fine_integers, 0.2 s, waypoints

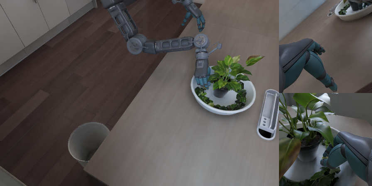R 684 -366 777, 46 -8 -88, -1 -100 9, 2, tips 15 34 124, 16 59 126, 6 44 74, -10 41 66. L 460 -17 854, 0 -2 -100, -99 10 0, 96, tips 15 12 123, 21 -106 124, 4 -106 125, -13 -107 122. Base. Camera 743 -1125 1558, -34 55 -77, 87 49 -4
68361,-36573,77710,29639,216,7311,221,1525,3429,12420,1563,5915,12556,605,4386,7409,-1021,4059,6626,45957,-1735,85425,20957,-23263,200,9600,1502,1197,12309,2112,-10564,12424,396,-10618,12530,-1257,-10691,12154,0,0,0

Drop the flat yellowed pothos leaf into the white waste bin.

68338,-36534,77526,29658,265,7189,250,1531,3406,12425,1599,5980,12507,600,4374,7343,-1019,4026,6552,45931,-1724,85369,20952,-23263,184,9600,1502,1195,12310,2112,-10563,12425,396,-10616,12531,-1257,-10692,12153,-48,-1,0
